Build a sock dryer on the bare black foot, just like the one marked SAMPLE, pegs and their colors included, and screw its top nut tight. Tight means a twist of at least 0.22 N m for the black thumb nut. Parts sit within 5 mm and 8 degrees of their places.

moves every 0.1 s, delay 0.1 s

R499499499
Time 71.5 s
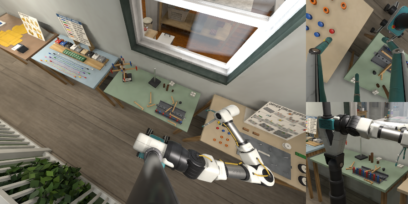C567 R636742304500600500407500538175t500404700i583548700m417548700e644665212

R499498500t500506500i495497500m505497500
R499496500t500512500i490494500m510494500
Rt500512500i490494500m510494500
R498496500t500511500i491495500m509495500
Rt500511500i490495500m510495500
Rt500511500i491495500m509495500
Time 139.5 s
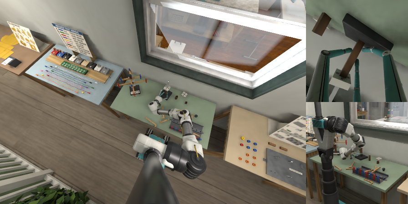C567 R537775397553533578417500556037t500476700i522512700m478513699e566705301

Ri495498500m504497500
Ri495497500m504498500
Ri495497500m504497500
Ri495496500m505497500
R499499499i495496500m500499500
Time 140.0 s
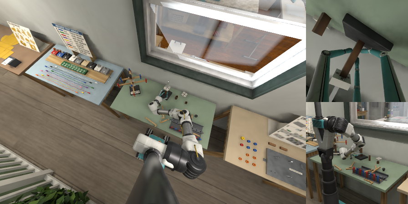C567 R537775397553533578417500556029t500476700i515510700m484510700e566705301

Ri495496499
Ri494495499
Ri494495499
Ri494495499
Ri494494499
Ri494494499
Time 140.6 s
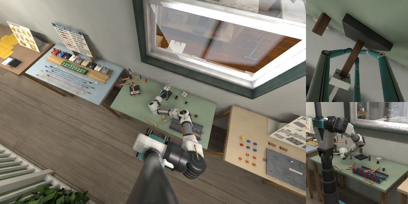C567 R537776397553533578417500556025t500475700i509508701m484509700e566705301

Ri494493499
Rt500509497i489490494m510494496
Rt500524492i472480484m528484488
Rt500537484i458471470m542476476
Rt500541482i460469470m537474477
Ri461468470m534474478
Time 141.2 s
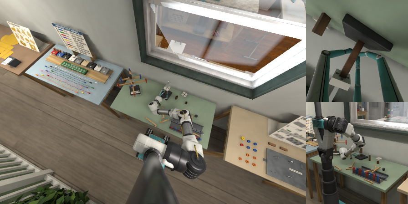C567 R537776397553534578417500556014t500478699i501508699m494508697e566705301

Rt500538484i462467471m537474476
Ri463467471
Ri463466471
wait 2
R495498496
R492498493
R486499487i464465471
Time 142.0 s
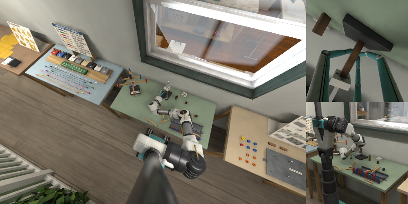C567 R537776397553533578417500556014t500479698i501508698m494508696e566705301

R480499482
R474499476e492514491
R470499473i459470469e490515490
R468499472
R473498477t500527489i457479471m537484479
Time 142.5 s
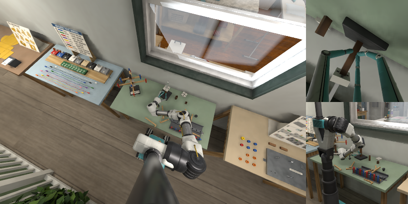C567 R531776392553534578417500556000t500491694i501497697m495497694e563708299

R478500480
R479499480t500489506i502503502m495508505
R478499480t500492506i501502502m499506505
R478499480t500495505e489511492
R482499484t500502501m503500501e491511492
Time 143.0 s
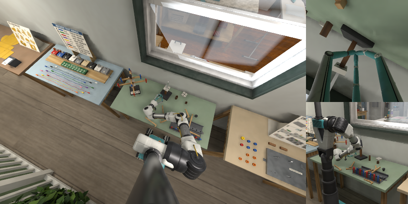C567 R523775385553534578417500556001t500489697i502500699m493500697e560712297

Rt500505500i499500500m505497500
Rt500506500m505497500
Rt500505500m505498499
Rt500506500
R500499500t500498499i505504499m496502498
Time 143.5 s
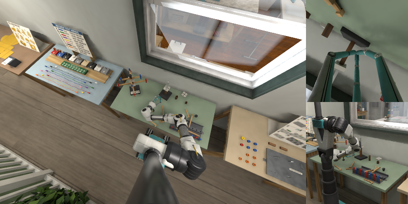C567 R519775380553534578417500556000t500491700i504501700m494503701e558714295

R501499501t500492499i510507499m491505499
R503498503t500486499i514508499m487508499
R505497505501500499500t500483500i515509500m485509500
R507496506t500485500i514508500m487508500
R508496507502500499500m491505500
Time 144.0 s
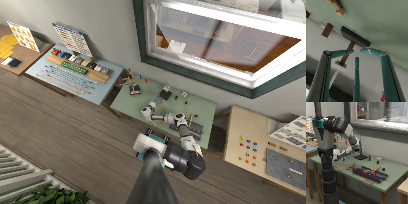C567 R519775381553533578417500556031t500478699i518510699m482511699e558714295

R509496507
R509496507502500499500
R508496507
R508496507501500499500
R508496507501500499500
